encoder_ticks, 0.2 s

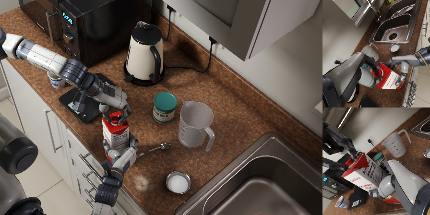R joints 1 21 -28 115 20 -24 83, 454 22 132, 29 93 -20, 95 -30 -1, 61, tips 13 10 124, 21 85 125, 5 86 126, -13 88 122, -27 88 110. L joints 108 41 -98 111 82 -55 35, 455 28 239, 3 -3 -100, -76 65 -4, 19, tips 16 -29 125, 24 -63 126, 6 -63 125, -10 -43 56, -22 -42 51. Torso joints 677. Camera 4 -556 1248, 46 41 -79, 74 -67 8
2058,2285,1725,3352,2273,1774,2994,61,13,10,124,21,85,125,5,86,126,-13,88,122,-27,88,110,3275,2515,928,3310,2985,1428,2445,19,16,-29,125,24,-63,126,6,-63,125,-10,-43,56,-22,-42,51,677

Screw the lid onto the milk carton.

2058,2285,1724,3351,2273,1772,2994,46,12,35,120,20,71,124,5,77,125,-13,85,122,-28,89,109,3262,2525,938,3273,3076,1454,2274,4,16,-47,119,22,-53,122,6,-56,122,-11,-43,56,-21,-42,51,677
